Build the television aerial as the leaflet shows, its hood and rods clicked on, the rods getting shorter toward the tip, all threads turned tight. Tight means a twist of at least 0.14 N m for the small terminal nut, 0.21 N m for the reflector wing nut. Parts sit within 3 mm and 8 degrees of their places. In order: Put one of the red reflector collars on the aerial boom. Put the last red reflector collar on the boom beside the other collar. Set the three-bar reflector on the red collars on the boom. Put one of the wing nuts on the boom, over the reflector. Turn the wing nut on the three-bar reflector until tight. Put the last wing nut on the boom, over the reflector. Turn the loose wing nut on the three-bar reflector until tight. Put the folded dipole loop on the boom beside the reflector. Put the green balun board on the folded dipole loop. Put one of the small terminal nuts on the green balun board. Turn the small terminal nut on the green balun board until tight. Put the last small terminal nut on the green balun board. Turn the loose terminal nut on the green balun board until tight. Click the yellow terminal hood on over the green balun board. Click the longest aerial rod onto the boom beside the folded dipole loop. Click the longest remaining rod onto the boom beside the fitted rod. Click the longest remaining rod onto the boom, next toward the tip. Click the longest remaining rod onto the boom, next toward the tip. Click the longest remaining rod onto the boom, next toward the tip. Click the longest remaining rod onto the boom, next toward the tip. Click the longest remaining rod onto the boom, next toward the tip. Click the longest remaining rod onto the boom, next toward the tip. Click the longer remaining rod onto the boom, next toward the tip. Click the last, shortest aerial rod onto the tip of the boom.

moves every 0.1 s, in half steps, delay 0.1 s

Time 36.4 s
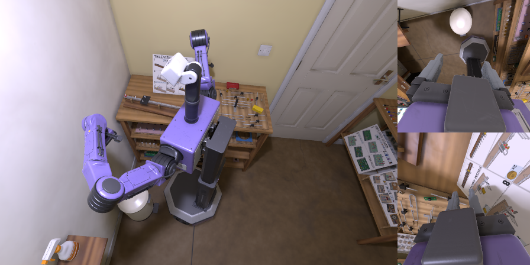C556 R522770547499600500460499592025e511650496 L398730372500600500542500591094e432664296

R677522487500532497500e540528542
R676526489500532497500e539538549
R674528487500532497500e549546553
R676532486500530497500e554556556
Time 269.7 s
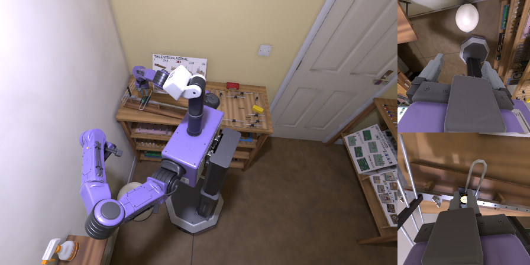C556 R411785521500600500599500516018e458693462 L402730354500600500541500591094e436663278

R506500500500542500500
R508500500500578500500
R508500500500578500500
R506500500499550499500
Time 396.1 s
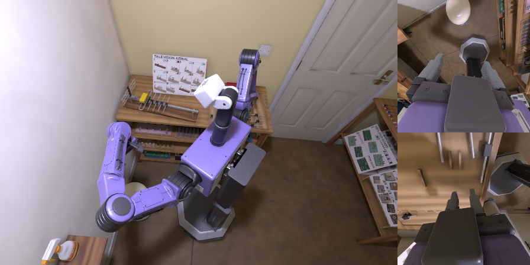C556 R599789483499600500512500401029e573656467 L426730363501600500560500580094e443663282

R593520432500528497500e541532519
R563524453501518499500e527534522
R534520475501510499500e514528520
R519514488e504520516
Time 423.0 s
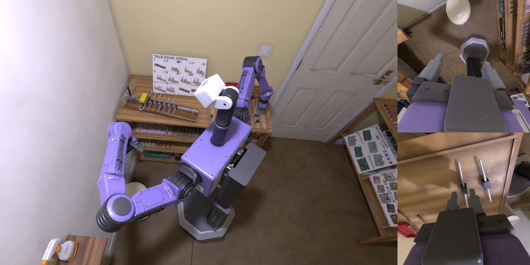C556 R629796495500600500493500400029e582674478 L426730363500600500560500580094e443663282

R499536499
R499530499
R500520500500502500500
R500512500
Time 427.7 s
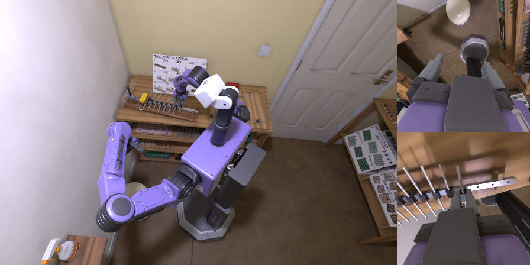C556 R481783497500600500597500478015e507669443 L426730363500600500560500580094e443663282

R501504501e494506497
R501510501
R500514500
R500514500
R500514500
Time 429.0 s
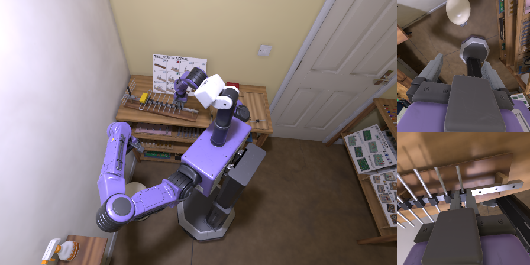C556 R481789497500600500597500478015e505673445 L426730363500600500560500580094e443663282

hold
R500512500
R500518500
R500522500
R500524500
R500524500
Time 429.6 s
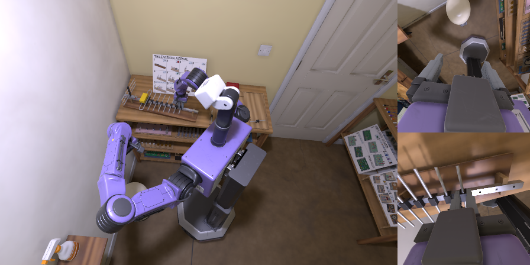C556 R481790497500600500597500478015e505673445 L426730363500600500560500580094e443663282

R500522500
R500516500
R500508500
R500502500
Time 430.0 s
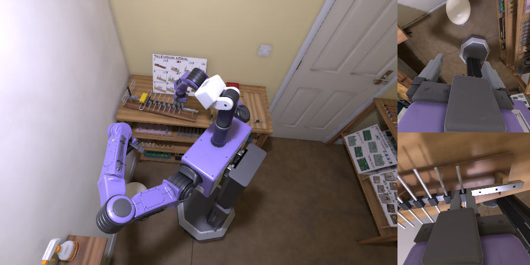C556 R481790497500600500597500477015e505674446 L426730363500600500560499580094e443663282

R500498500500498500500
hold
R500496500
hold
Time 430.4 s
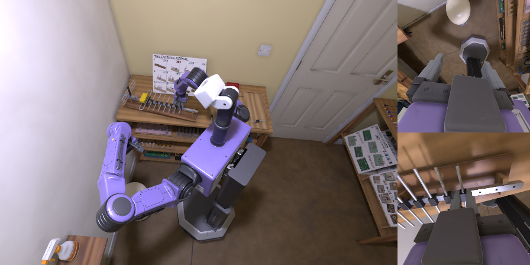C556 R481790497500600500598500478015e505673445 L426730363500600500560500580094e443663282

hold
hold
R500494500
R500488500
R500480500
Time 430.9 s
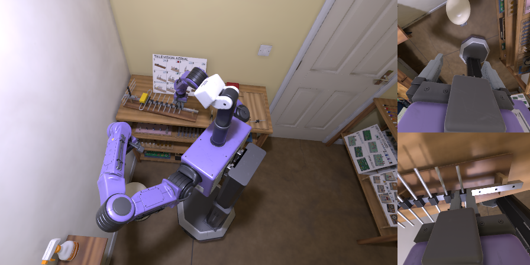C556 R481789497500600500598500478015e505673445 L426730363500600500560500580094e443663282

R500476500
R500476500
R500480500
hold
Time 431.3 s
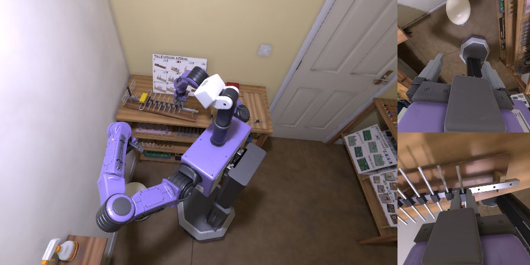C556 R481786497500600500598500478015e506670444 L426730363500600500560500580094e443663282

R500492500
hold
hold
hold
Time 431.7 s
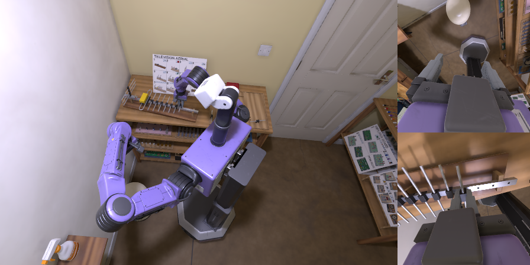C556 R481784497500600500598500478015e506669443 L426730363500600500560500580094e443663282

R500502500
R500506500
R500510500
R500512500
R500514500
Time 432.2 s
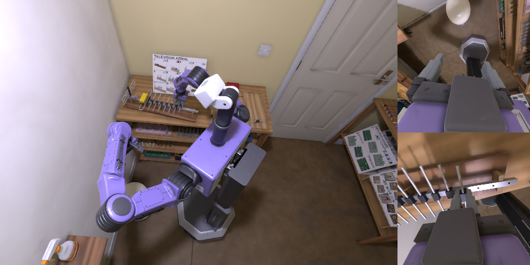C556 R481785497500600500598500478015e506670444 L426730363500600500560500580094e443663282

R500514500
R501518499
R501520499
R500520500
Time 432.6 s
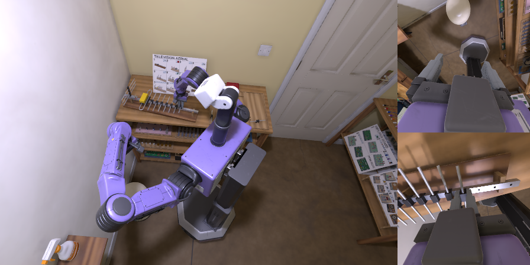C556 R481787497500600500598500478015e506672445 L426730363500600500560500580094e443663282

R500516500
R500510500
hold
hold
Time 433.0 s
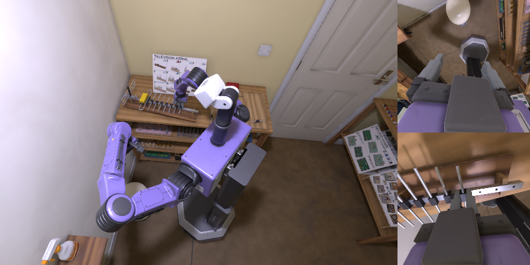C556 R481789497500600500598500478015e505673445 L426730363500600500560500580094e443663282

hold
R500512500
R500518500
R500524500
R500528500
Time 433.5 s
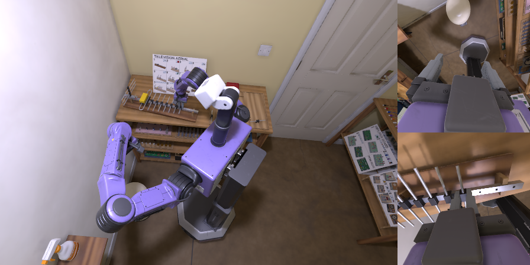C556 R481790497500600501598501478015e505673446 L426730363500600500560500580094e443663282

hold
R500526500
R500516500
R500508500
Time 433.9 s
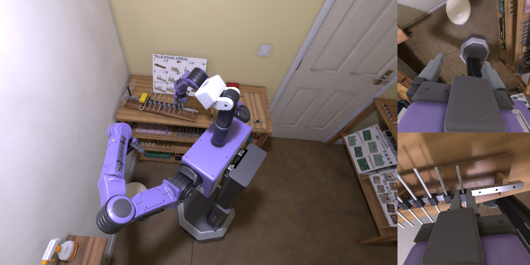C556 R481790497500600501598501478015e505673446 L426730363500600500560499580094e443663282

R500504500
R500500500
hold
hold
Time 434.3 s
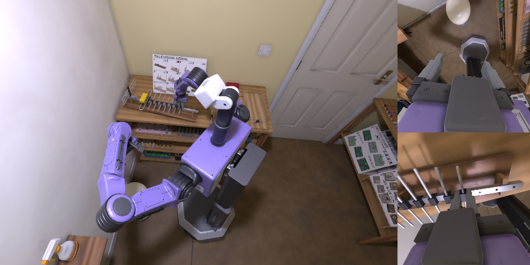C556 R481790497500600500598500478015e505673446 L426730363500600500560500580094e443663282

hold
R500498500
hold
R500496500
hold
hold
R500496500500500500511
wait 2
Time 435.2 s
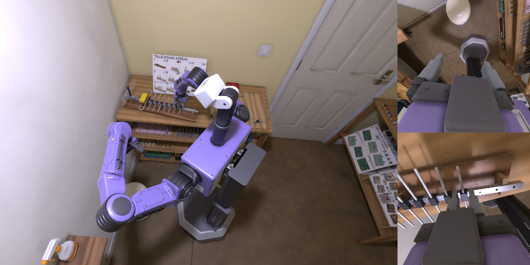C556 R481789497500600500598500478026e506673446 L426730363500600500560500580094e443663282

hold
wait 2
R503474500
R513448499500502500500e510468476
R540436498500508500500
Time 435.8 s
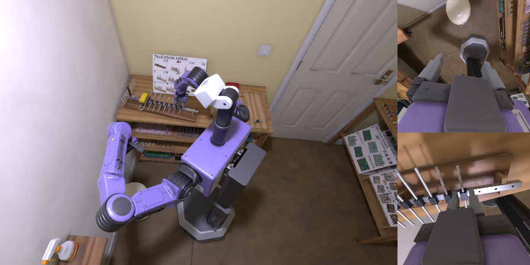C556 R482788497500600500598500478026e506672445 L426730364500600500560500580094e443663282

R574446493500514500500
R616470491500524500500
R646492490499532499500
R666506487499538499500
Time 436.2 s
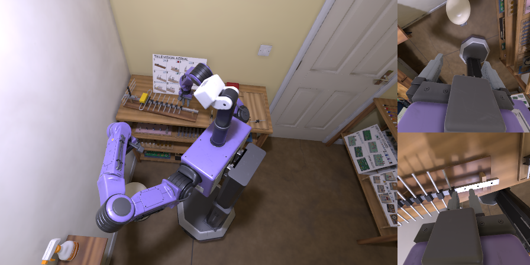C556 R496780496500600500595501468026e512662443 L426730363501600500560500580094e443663282

R673512489499540499500
R676514486500540500500
R674516484500540500500e573474549
R676516483499542499500e578478552
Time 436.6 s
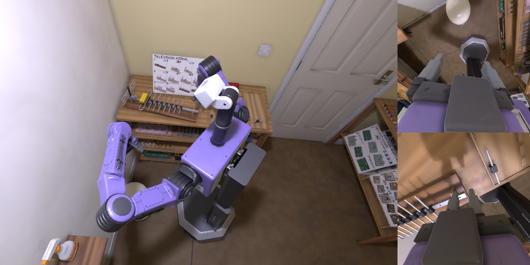C556 R524782494499600500586501448026e523656449 L426730363501600500560500580094e443663282

R677516485499542499500e584484555
R677516485500542497500e595488558
R677516485500540497500e605492557
R676516483500540497500e612498553
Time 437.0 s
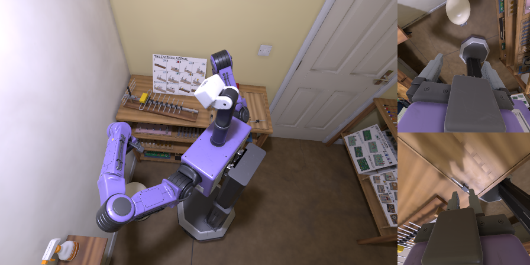C556 R548784493499600500574501432026e534654456 L426730363501600500560500580094e443663282

R676516480499540499500e615504547
R676516477499540499500e617508540
R677518473500542497500e615514533
R676518472500540497500e614518526
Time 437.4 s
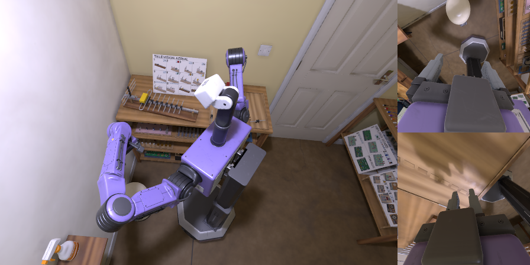C556 R575786490499600500557500418026e552654464 L426730363501600500560500580094e443663282

R676518469500540497503e610524522
R676516469500540497500e600532520
R676516466500540497500e577546528
R670516469500540497500e552558539
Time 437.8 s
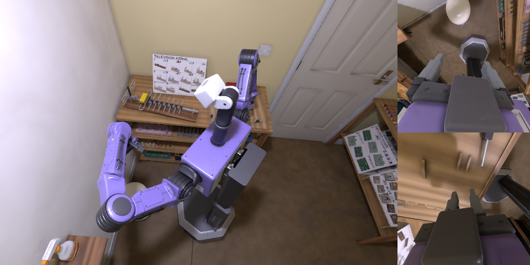C556 R605789484499600500535500406029e574658469 L426730363501600500560500580094e443663282

R659516471500536497500e543566542
R622518479501528499500e540558533
R584522486501518499500
R547520494
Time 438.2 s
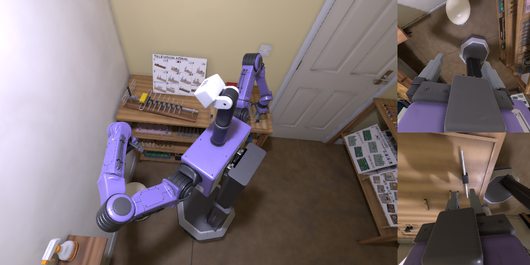C556 R625792481499600500520500402029e579666474 L426730364501600500560500580094e443663282

R524514496
hold
hold
hold
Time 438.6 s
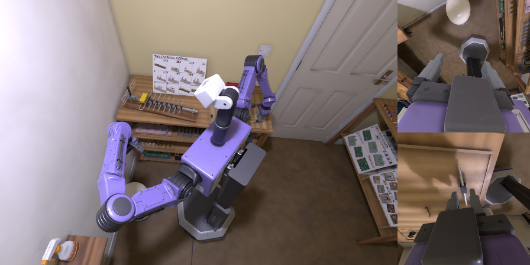C556 R629794480500600500518500402029e583670475 L426730363500600500560500580094e443663282

hold
R500510500500502500500
R499522501
R499534501e511526511
R500538500e508532514
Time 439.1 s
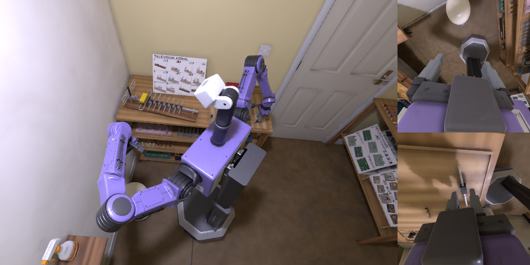C556 R629795480500600500517500401029e583670475 L426730363500600500560500580094e443663282

R500536500e505530514
R500528500
R500520500
R500512500
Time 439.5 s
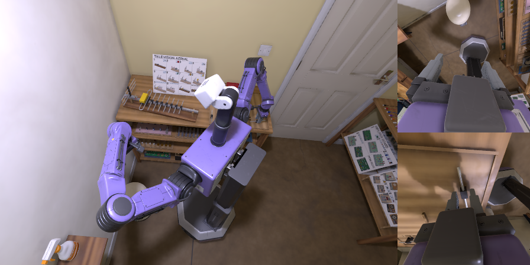C556 R629801480500600500517500401029e584675477 L426730364500600500560500580094e443663282

R500508500
hold
hold
hold
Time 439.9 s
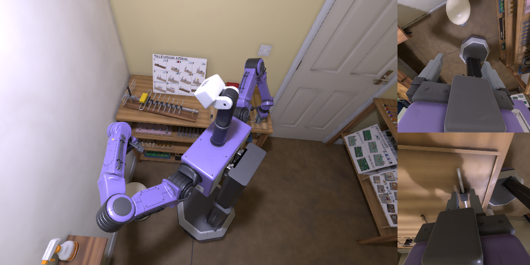C556 R629803480500600500517500401029e585676478 L426730363500600500560500580094e443663282

R500500500500500500471
hold
hold
hold
